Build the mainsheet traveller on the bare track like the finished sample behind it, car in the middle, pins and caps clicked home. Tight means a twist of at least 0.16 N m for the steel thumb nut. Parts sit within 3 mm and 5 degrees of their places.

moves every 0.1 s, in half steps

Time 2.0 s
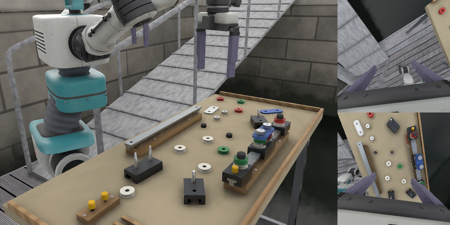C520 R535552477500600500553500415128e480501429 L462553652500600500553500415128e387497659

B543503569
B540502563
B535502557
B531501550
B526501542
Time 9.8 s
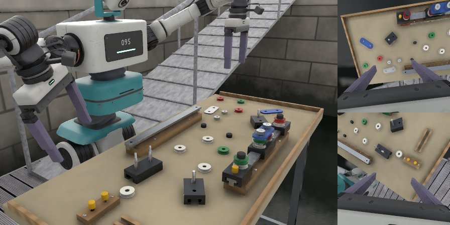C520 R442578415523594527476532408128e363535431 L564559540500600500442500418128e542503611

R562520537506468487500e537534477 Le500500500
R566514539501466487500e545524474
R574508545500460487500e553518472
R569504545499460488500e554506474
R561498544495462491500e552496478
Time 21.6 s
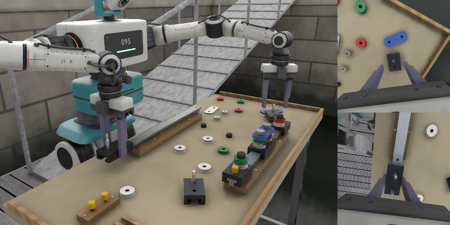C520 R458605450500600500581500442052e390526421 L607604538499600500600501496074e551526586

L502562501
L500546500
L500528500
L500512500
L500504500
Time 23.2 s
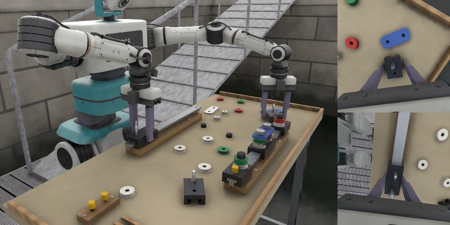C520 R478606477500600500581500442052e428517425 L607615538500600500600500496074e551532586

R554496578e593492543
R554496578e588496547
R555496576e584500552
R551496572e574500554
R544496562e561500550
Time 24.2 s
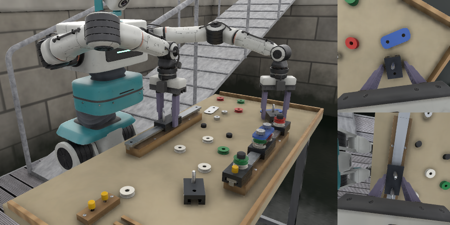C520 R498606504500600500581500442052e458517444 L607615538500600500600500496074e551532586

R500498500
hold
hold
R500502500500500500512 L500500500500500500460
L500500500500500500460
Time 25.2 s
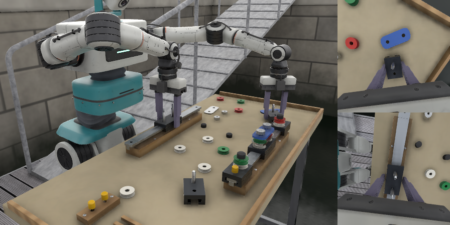C520 R498606504500600500581500442064e458517444 L607615538500600500600500496052e551532586

R500484500 L497484501500504500490
R501468498 L495470502500508500490
R501444494500502500500 L488464503500518500500e497468516
R502428486500504500500 L480468506500532500500e497466525
R508426468503508499500 L470478508500548500500e498476539
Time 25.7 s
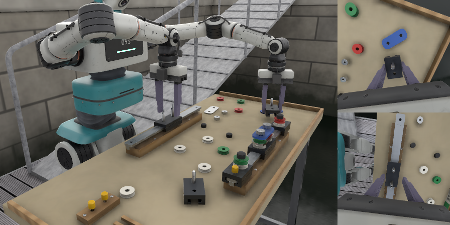C520 R499593502501600500580500440064e455512443 L604608539500600500597500477052e551526590

R515438454503510499500 L459488512500560500500
R515460448503512497500 L455492512500568500500
R515484448503512497500 L454494514500570500500
R518516442503512497500 L454496514501568503500
R520542439501514498500e478522477 L457494513501568503500e496490533
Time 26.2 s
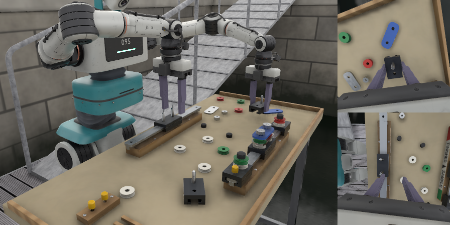C520 R503588487503600504573500431064e446512436 L592606543500600500565500424052e551523603

R518560438502514496500e480528476 L457494513502568501500e492488532
R518568442502514496500e482536476 L454494514500568500500e495496535
R515566448502512496500e487538481 L454494514499570502500e495500535
R514556456502510496500e488532483 L454494514501570503500e493498530
R510538469502508496500 L457494513502568501500e493496525
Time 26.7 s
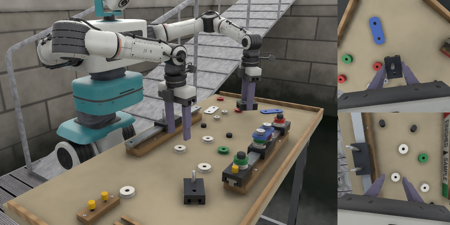C520 R507605473506600505565500424064e441521430 L580605546500600500504500400052e549522612

R504522482 L457494513500568500500e492498527
R502510492 L454494514499568502500
L454494514500570500500
L456494515502570501500
L456494515502568501500
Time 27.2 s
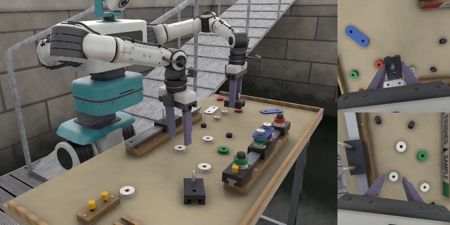C520 R508607471507600506564500423064e441523430 L567603550500600500443500418052e546522620

L455494512500568500500e492500523
L455496512499570502500e491496520
L455496512501570503500
L454494514502568501500
L456492515500568500500
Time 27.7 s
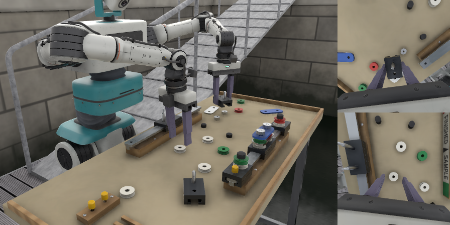C520 R508607471507600505564500423064e441522430 L555602554500600500405500470052e544523626

L456494515500570500500
L457496513500570500500
L455496512500568500500e492500518
L457496513501566503500e492496516
L459496512502564501500
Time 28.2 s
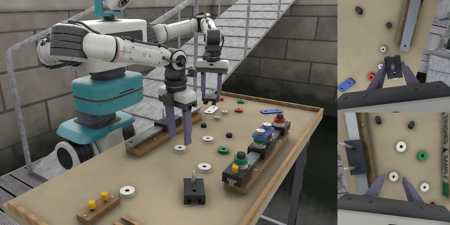C520 R508606471507600505564500423064e441522430 L543601558500600500406500534052e542524632

L465506510500554500500
L474514508500540500500
L484520506499524502500
L490520502499512502500
L496514500500506500500
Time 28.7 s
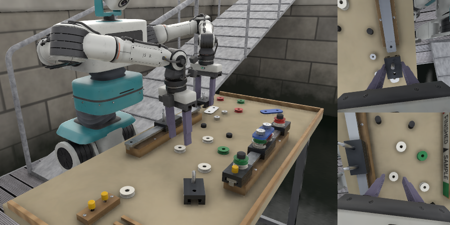C520 R508607472507600505564500423064e441522430 L538605559500600500419500558052e541526634

hold
hold
L500498500
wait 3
R502526501500500500492 L496500494
R502550501 L491500487
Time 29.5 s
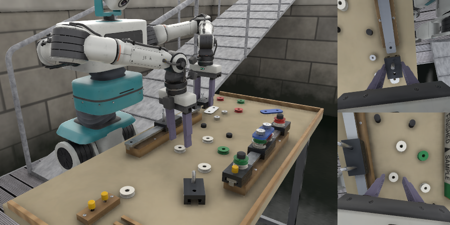C520 R508610472507600505564500423064e441523430 L537606558500600500419500558052e541526633

R500546500 L490500484
R500524500 L492498488
R500510500 L493498492
L494500493
R500500500 L495500496
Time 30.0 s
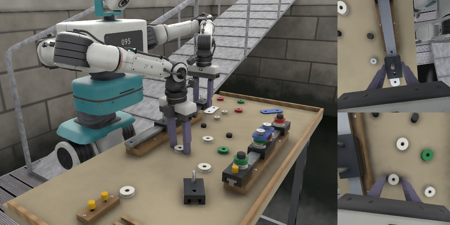C520 R508615471507600505564500423056e442527429 L535606556500600500419500559052e543525629

hold
hold
hold
L490498484
L478500468e515482458
L465500451
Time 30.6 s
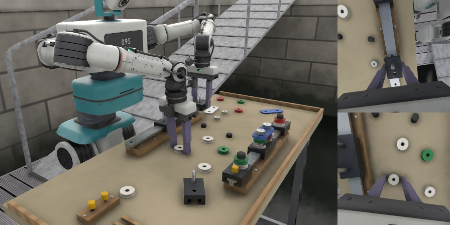C520 R508615472507600505564500423056e442527430 L533606552500600500419500558052e545523625

L458498443
L465498453
L479500470
L490500484
L494500493
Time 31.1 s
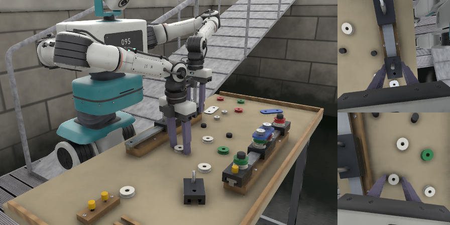C520 R508615472507600505564500423056e442527430 L525606542500600500419500558052e549521611

hold
hold
hold
L500500500500500500512
hold
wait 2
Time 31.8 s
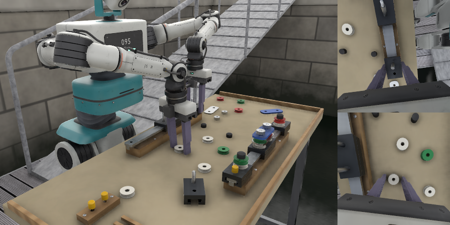C520 R508615472507600505564500423056e442527429 L525606541500600500419500558062e549521611

hold
hold
L500490500
L500472500
L500448496500498500500
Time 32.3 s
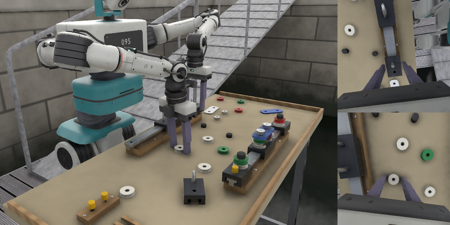C520 R508615472507600505564500423056e442527429 L525602541500600500419500558064e548520611

L502428486e490462498
L505428469502496501500
L507444451502492501500
L511472433500490500500
L514502416500490500500
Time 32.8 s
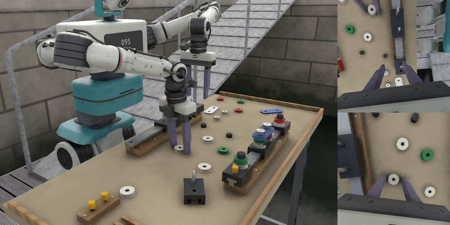C520 R508615472507600505564500423056e442527430 L527588529500600500415500553064e547512603

L514526407500488500500
L515542401498486499500e499510402
L516550399498486499500e494516403
L516550399498486499500
L515550406498486499500
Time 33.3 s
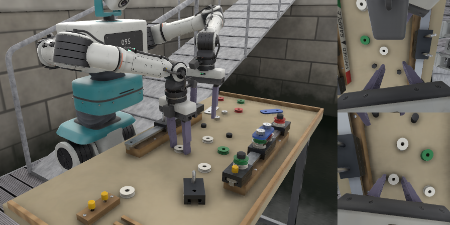C520 R508615472507600505564500423056e442527430 L531599502499600501409499542064e546515576

L513546414498488499500
L512536431498490499500
L508524453497494497500
L506514477497496497500
L503506493498498499500
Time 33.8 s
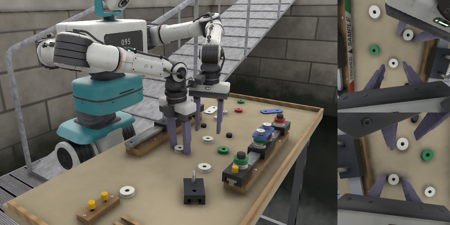C520 R508615472507600505564500423056e442527430 L533607489500600501406500535064e543522561

hold
hold
hold
hold
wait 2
L501526498500500500492
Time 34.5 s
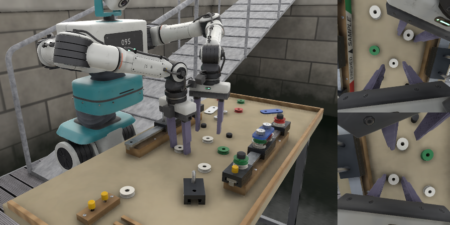C520 R508615472507600505564500423056e442527429 L533607489500600500406500535064e543523561

L501550498e500520491
L500546500
L500526500
L500510500
hold
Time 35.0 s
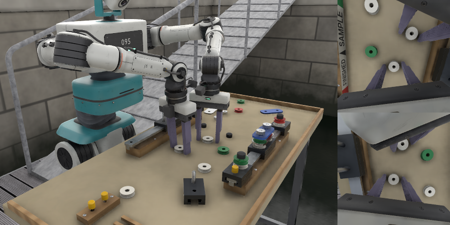C520 R508615472507600505564500423056e442527429 L533615488500600500406500535056e543526560

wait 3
L500500500500500500460
L500500500500500500460
L500500500500500500460
hold
L500500500500500500460
L500500500500500500463
hold
hold
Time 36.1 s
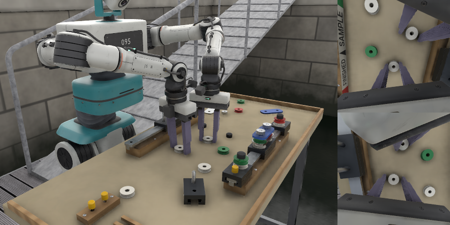C520 R508615472507600505564500423056e442527429 L533615488500600500406500535037e543526560

L497490501
L497472503
L485450509
L467432518
L449424529e496446522
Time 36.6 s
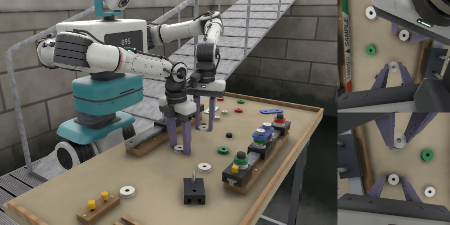C520 R508615472507600505564500423056e442527429 L528603491500600500406500535037e543521563

L436424534e494442523
L430426538
L426426541
L428436542
L431454541e487464514
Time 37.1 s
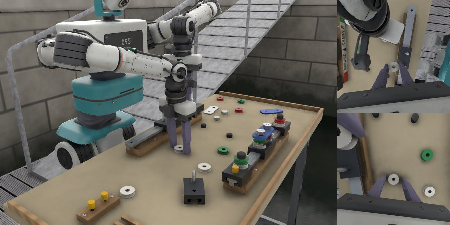C520 R508615472507600505564500423056e442527429 L511586501501600499406501535037e541507569

L441476532e489472506
L457490522
L474498512
hold
hold
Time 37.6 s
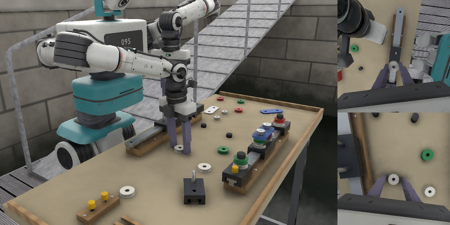C520 R508615472507600505564500423056e442527429 L501582506500600500406500535037e539503570

hold
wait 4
L503504508
L505510518
L507516519
L505518513
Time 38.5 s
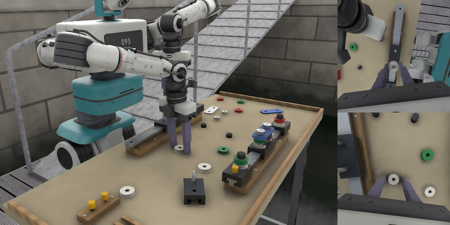C520 R508615472507600505564500423056e442527429 L502584509500600500406500535037e541504572

L502520505
L502524501
L500534500
L500544500
L500548500e502516490
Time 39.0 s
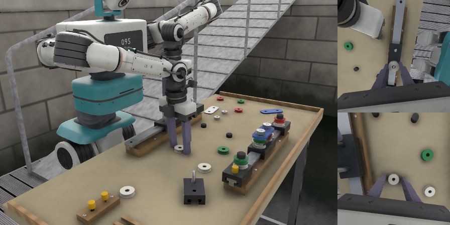C520 R508615472507600505564500423056e442527429 L502593510500600500407500535037e542508571

L500544500
L500530500
L500516500
L500508500
hold
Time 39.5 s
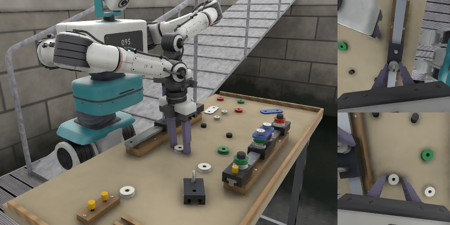C520 R508615472507600505564500423056e442527429 L502600510500600500406500535037e543511569

hold
R500500500500500500460 L500502500500500500527
R500500500500500500460
R500500500500500500460
hold
hold
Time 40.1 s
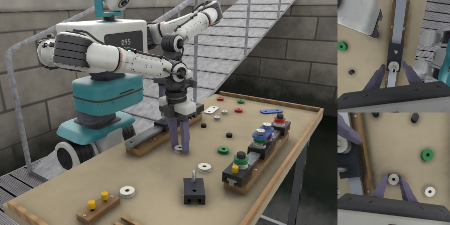C520 R508615472507600505564500423041e442527429 L502600510500600500406500535064e543511569

R500500500500500500460
hold
hold
R499492502 L502490501
R498476504 L503474503
R496454514e497472503 L509466513500502500500
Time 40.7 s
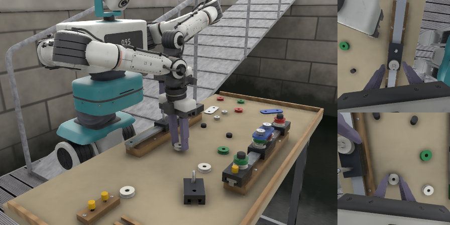C520 R508612472507600505564500423036e442526429 L503597510500600500407500536064e543510570

R489434528e498460508 L519468526
R483424545e499456511 L534478545500504500500
R478424558501500503500e504456515 L551492566500506500500
R476426566e509454519 L562502580500506500500
R474428570 L566506586500506500500
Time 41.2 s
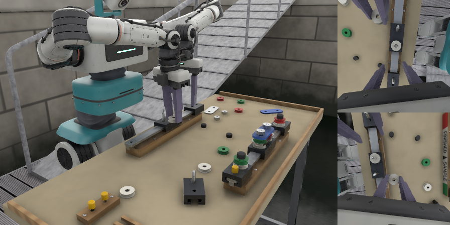C520 R503592486507600505564500423036e442514433 L515593526500600499408500540064e547510590

R473436567 L565506587501506498500
R474452565 L565508587503506499500e495524610
R477470553 L566510586503506499500e486526606
R485486537 L567510584500508500500e477532606
R493496521 L565520583500508500500
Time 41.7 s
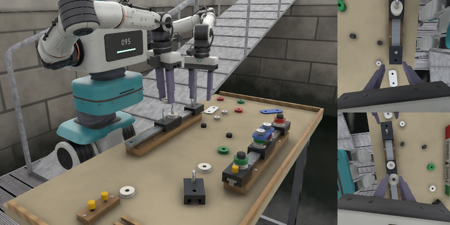C520 R497582500506600505564500423036e445506438 L533596550499600499411500546064e545518621

L561536579503506499500
L555546572503504499500
L548548562501504498500
R500500500 L537542548501504498500
L523528531
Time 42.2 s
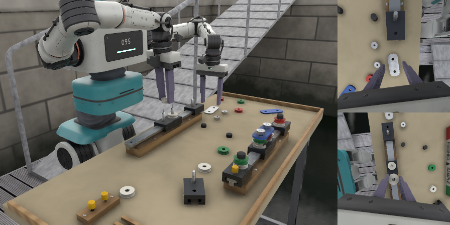C520 R497582501506600506564500423036e446506439 L546607566500600499413500550064e537529640

L512514517
hold
L502500501
hold
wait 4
R494504495 L501522498
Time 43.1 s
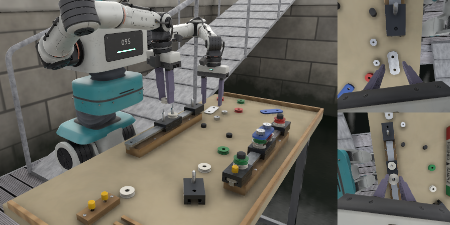C520 R497582501506600506564500423036e446506439 L547608567500600500413500550064e537530641

R487510490 L501540498
R487516490 L500536500
R491518491 L500522500
R495520496 L500510500
R498524499
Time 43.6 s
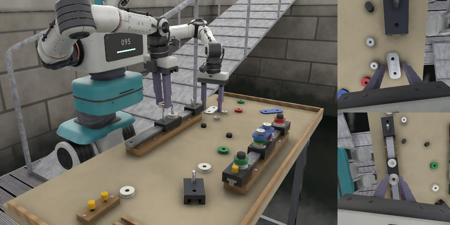C520 R494586499506600506564500423036e444508436 L547615567500600500413500550064e538532640

R500534500
R500544500e509512500
R502548501
R500544500
R500532500
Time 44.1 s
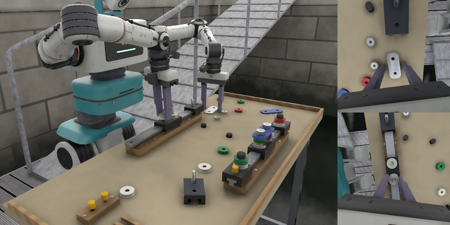C520 R495596499506600506564501423036e447513436 L547615567500600500413500550064e538532640

R500518500
hold
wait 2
R500500500500500500514 L500500500500500500460
L500500500500500500460
L500500500500500500460
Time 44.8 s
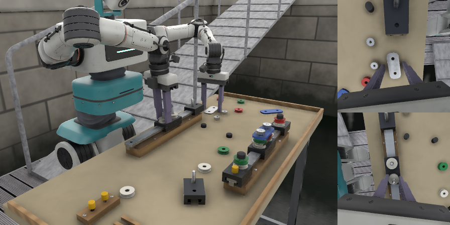C520 R494600499506600506564500423036e447514436 L547615567500600500413500550064e538532640

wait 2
L500500500500500500460
L500500500500500500490
L500500500500500500490
R500498500 L500498500500500500490
R501484498 L498482499
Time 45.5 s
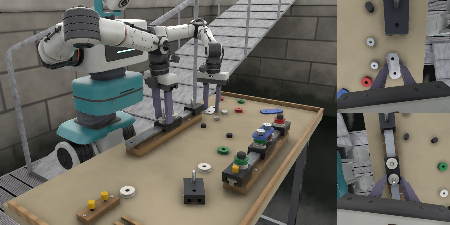C520 R494599499506600506564500423050e447514436 L547615567500600500413500550042e537532640

R500466496 L496462494
R495460487501500498500 L485442480500502500500e506476487
R490464473 L473426463e513462471
R481478450501500498500 L461422451502502501500
R474494427502500496500e424508458 L454424441502502501500
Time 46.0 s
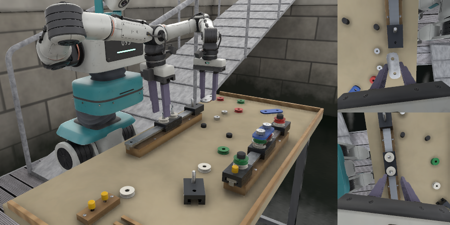C520 R492591490508599506564500423050e439512432 L541598559500600500414500551042e540525635

R470504411503500497500 L451430435500504500500
R468508403503500497500 L448438432
R467510401502500496500 L443456427499504502500
R467510401502502496500 L439470421499504502500e515454406
R465510400502502496500 L437480416500504500500e509456399
